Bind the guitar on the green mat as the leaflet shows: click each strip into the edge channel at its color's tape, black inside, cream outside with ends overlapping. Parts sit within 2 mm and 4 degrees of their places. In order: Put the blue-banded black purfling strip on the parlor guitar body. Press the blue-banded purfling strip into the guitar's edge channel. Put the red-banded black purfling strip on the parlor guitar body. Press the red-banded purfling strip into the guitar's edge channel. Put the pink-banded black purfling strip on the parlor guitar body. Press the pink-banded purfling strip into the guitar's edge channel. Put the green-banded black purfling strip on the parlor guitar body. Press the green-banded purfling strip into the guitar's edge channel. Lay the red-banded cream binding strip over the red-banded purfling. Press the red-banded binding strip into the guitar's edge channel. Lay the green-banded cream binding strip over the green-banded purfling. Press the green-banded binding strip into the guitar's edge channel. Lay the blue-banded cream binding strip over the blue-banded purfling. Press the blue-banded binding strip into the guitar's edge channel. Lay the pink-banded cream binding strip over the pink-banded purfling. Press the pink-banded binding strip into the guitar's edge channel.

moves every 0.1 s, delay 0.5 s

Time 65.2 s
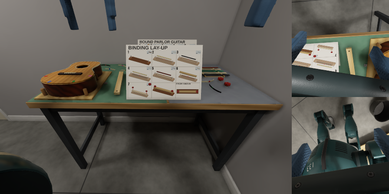C534 R544501278500600499595500469110e593475229 L467503336500600500405500531110e420481287

hold
R500498500 L500498500
R500491500e500491500 L500491500e500491500
R500483500e500482500 L500483500e500482500
R500477500e500477500 L500477500e501477500
R500473500e498478501 L500473500e503477500
R500475500e499479501 L500475500e502478500
R500479500e500479500 L500479500e500479500
R500480500e500479500 L500479500e499479500
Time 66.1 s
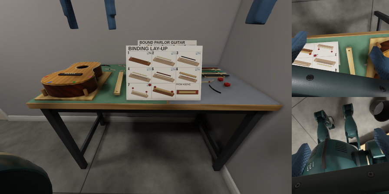C534 R544501278500600499595500470110e593474229 L467503336500600500405500531110e421481287

R500479500e500479500 L500479500e500479500
R500481500e501480500 L500481500e499480500
R500486500e503481499 L500487500e496481500
Re502489499 L500494500
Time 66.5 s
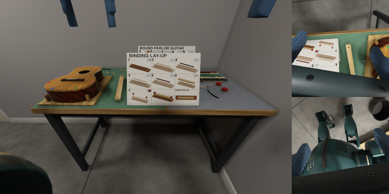C534 R544499278500600499595500469110e593474230 L467502336500600500405500531110e421480287

hold
hold
hold
hold
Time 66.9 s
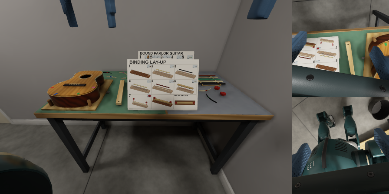C534 R544500278500600499595500470110e593474230 L467503336500600500405500531110e421481287

hold
L497500501
L490500501501498500500
L480500501502497501500
L470501502502495501500e483502489
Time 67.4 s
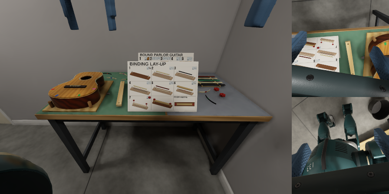C534 R544501278500600499595500469110e593475229 L467503336500600500405500531110e421481287

L461502502503494501500e479503484
L454504501503493501500e474507482
L446508498502493501500e470511480
L442514496501493500500e467515479
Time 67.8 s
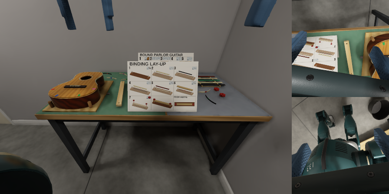C534 R544501278500600499595500469110e593474229 L463503336500600502404499528110e418481286

L439520495501493500500e464520478
L441527493500494500500e464525479
L445535491498496499500e465531481
L450543490497498498500e466537483
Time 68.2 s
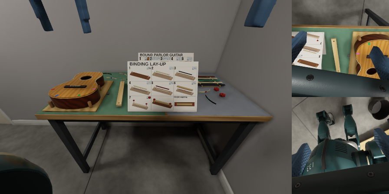C534 R544501278500600499595500469110e593475229 L444506336498600505402497519110e407484278

L458550491496501497500e469541487
L470554493496505497500e473544492
L483558495495508497500e478545498
L496558497495511497500e483546504
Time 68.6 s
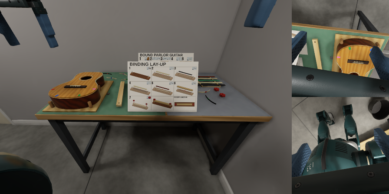C534 R544501278500600499595500469110e594475229 L419517333499600505401499510110e391495269

L507555500496514498500e488546510
L517551502498516498500e493544515
L526546504499518499500e498539519
L533540505500520499500e502535524
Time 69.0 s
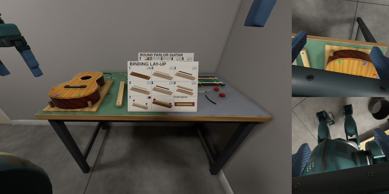C534 R544501278500600499595500469110e594475229 L406540330505600499401505516110e379514266

L535532505500520500500e506531525
L537525505502520501500e509527526
Re501500500 L536520504503519501500e510519524
L533515504503517501500e511515523
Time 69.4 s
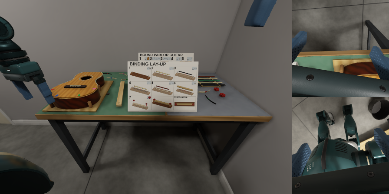C534 R544501278500600499595500469110e594475229 L413562331507600495408508539110e376533271

L529510503503515502500e510510521
L524508501503513502500e509506516
L519505501503510501500e507503512
L513503501502507501500
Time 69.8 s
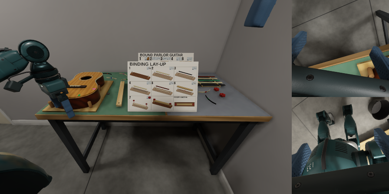C534 R544501278500600499595500469110e594475229 L428574333504600495423506564110e379544282

L507501501501504500500
hold
hold
hold
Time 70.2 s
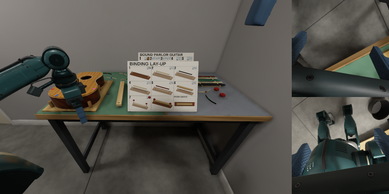C534 R544501278500600499595500469110e593475230 L438577334500600499437501578110e383547290

hold
B499501499
B498503498
B498504497
B497506495
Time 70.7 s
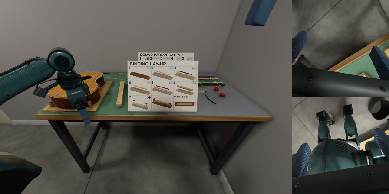C534 R544501278500600499595500469110e593475229 L440577334500600500440500580110e384548291

B496507494
B495508493
B494509493
B493511492
B493512490
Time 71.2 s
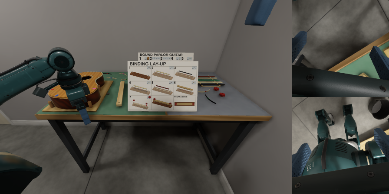C534 R544501278500600499595500469110e593475229 L440577334500600500440500580110e384548291

B492513489
B491514488
B491516487
B490517486
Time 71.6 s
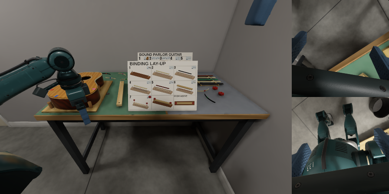C534 R544501278500600499595500469110e593474229 L440577334500600500440500580110e383548291

B489519485
B488520484
B488521483
B487522482
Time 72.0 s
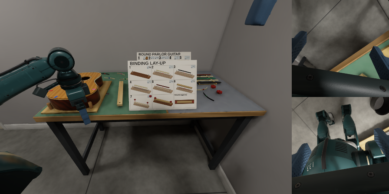C534 R544501278500600499595500469110e592475229 L440577334500600500440500580110e383548291

B486523482
B486524481
B485525480
B485526478
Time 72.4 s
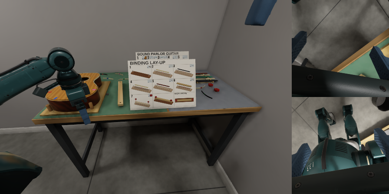C534 R544501278500600499595500469110e592475229 L440577334500600500440500580110e383548291

B484528477
B483529477
B482530477
B482530476
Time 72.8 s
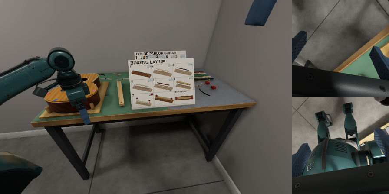C534 R544501278500600499595500469110e592475229 L440577335500600500440500580110e383548291

B482531474
B481533473
B481534473
B480535473
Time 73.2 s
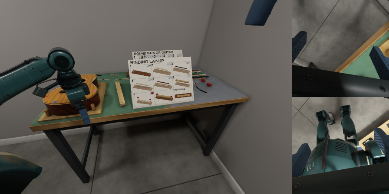C534 R544501278500600499595500469110e592474228 L440577334500600500440500580110e383548291

B480535472
B479536471
B479536470
B479537470
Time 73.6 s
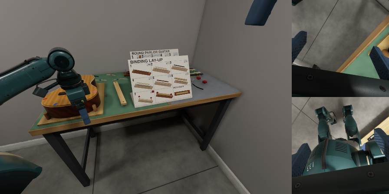C534 R544501278500600499595500469110e591475228 L440577334500600500440500580110e383548291

B478538469
B477539469
B477540468
B477541468
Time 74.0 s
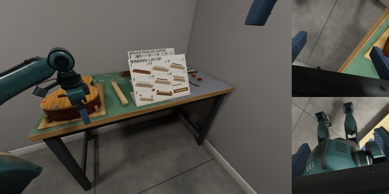C534 R544501278500600499595500469110e591475228 L440577334500600500440500580110e383548292

B477540468
B477540468
B477541467
B477541467
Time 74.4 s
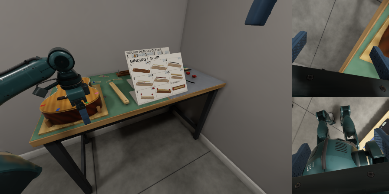C534 R544501278500600499595500469110e591475228 L440577334500600500440500580110e382548292

B476542466
B476542466
B476543466
B475543466
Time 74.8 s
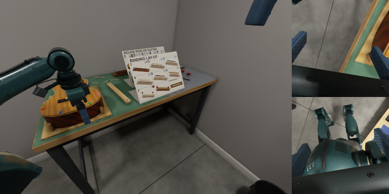C534 R544501278500600499595500469110e591475228 L440577335500600500440500580110e382548292

B475543466
B475543465
B476543465
B476543465
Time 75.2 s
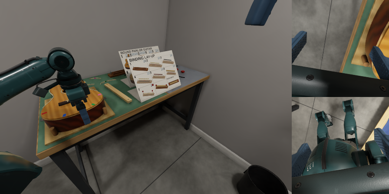C534 R544501278500600499595500469110e591475228 L440577335500600500440500580110e382548292

B475543466
B475543466
B475543466
B476543465
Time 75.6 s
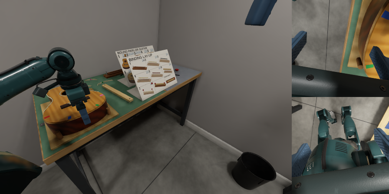C534 R544501278500600499595500469110e591475228 L440577334500600500440500580110e382548292

B476543465
B476542466
B476542466
B476542467
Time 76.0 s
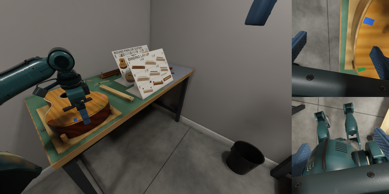C534 R544501278500600499595500469110e591475228 L440577335500600500440500580110e382548292

B476542467
B477541467
B477540468
L501500500 B477540468
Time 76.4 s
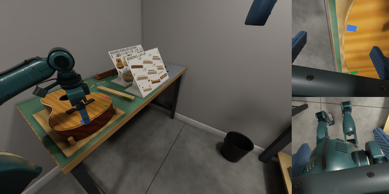C534 R544501278500600499595500469110e591474228 L440577334500600500440500580110e383548292

B477539468
B478539469
B478538470
B478537470
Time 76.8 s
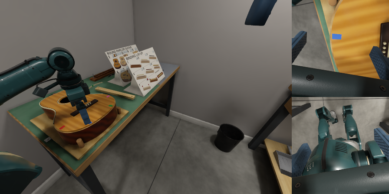C534 R544501278500600499595500469110e591475228 L440577335500600500440500580110e383548292

B479537470
B480536471
B480536471
B480535472
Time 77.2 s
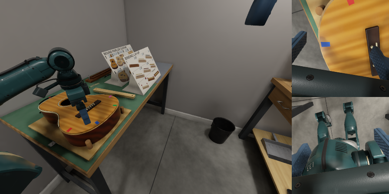C534 R544501278500600499595500469110e591475228 L440577334500600500440500580110e383548292

B480534473
B481532474
B481532474
B482531475
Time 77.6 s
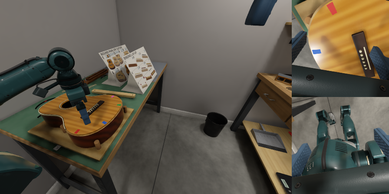C534 R544501278500600499595500469110e591475228 L440577334500600500440500580110e383548292

B482530476
B483529477
B484528477
B484527478
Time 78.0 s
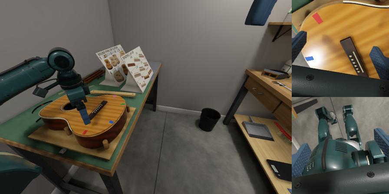C534 R544501278500600499595500469110e592475228 L440577334500600500440500580110e383548292

B485526479
B485525480
B486523481
B487522482
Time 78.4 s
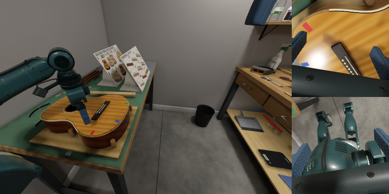C534 R544501278500600499595500469110e592475228 L440577334500600500440500580110e383548291

B488521483
B488521484
B489519485
B489518485
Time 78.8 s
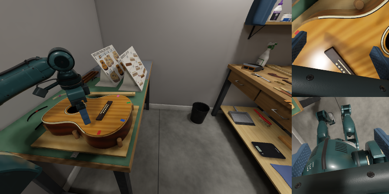C534 R544501278500600499595500469110e592474228 L440577334500600500440500580110e383548291

B490516486
B491515488
B492514489
B493513490
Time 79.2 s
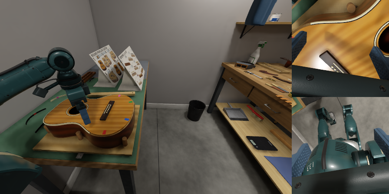C534 R544501278500600499595500469110e594475230 L440577334500600500440500580110e384548291

B493511491
B494509492
B495508493
B496507494
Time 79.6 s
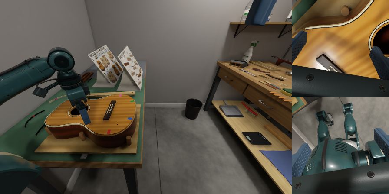C534 R544501278500600499595500469110e593475229 L440577334500600500440500580110e384548291

B496506495
B497505496
B498504498
B499502499
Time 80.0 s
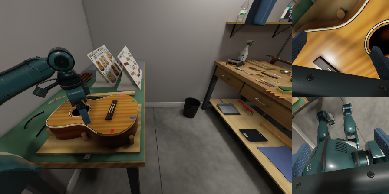C534 R544501278500600499595500469110e593475229 L440577334500600500440500580110e384548291

hold
hold
hold
hold
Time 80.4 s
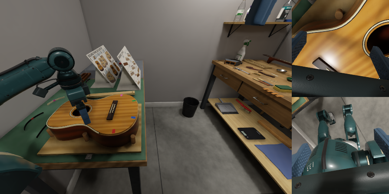C534 R544501278500600499595500469110e593475230 L440577334500600500440500580110e384548291

L489495504500497500460
L475490508500494500460
L460490514500490500460
L449494518500488500460
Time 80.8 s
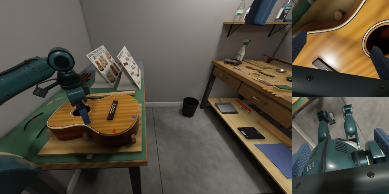C534 R544501278500600499595500469110e593475230 L440577334500600500440500580110e384548291

L443497520500487500460
L443499519500487500460
L442500519501487501460
L442500520501487501460
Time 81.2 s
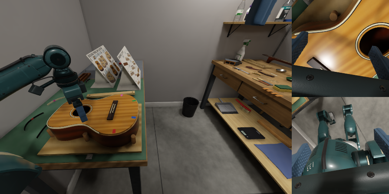C534 R544501278500600499595500469110e593475230 L431574338500600500433500575092e382545287

L442500520500487501466
L443501520500486501500
L444505520501487501500
L448512518501487501500
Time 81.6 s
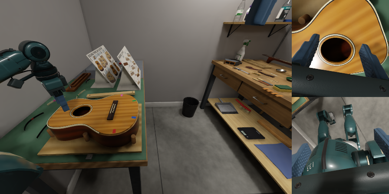C534 R544501278500600499595500469110e593475229 L410573345501600499422501562061e378542280

L465530512500487501500
L483548506500487501500
L495555502500488501500
L499552501500489501500
